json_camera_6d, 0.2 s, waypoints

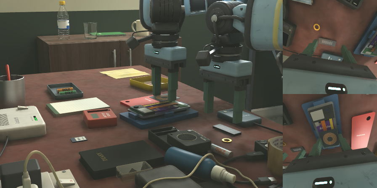R 58 -2 943, 1 96 26, -56 -22 80, 53. L 182 41 835, 1 97 26, -55 -21 81, 77. Camera 300, 0 -97 -26
{"right": {"position": [0.058, -0.002, 0.943], "rotation": [-0.832, 0.152, -0.534, -0.555, -0.217, 0.803], "gripper": 0.053}, "left": {"position": [0.182, 0.041, 0.835], "rotation": [-0.833, 0.146, -0.534, -0.553, -0.211, 0.806], "gripper": 0.077}}

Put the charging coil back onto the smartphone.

{"right": {"position": [0.051, 0.008, 0.934], "rotation": [-0.832, 0.139, -0.537, -0.555, -0.213, 0.804], "gripper": 0.048}, "left": {"position": [0.191, 0.053, 0.835], "rotation": [-0.829, 0.139, -0.542, -0.559, -0.207, 0.803], "gripper": 0.077}}
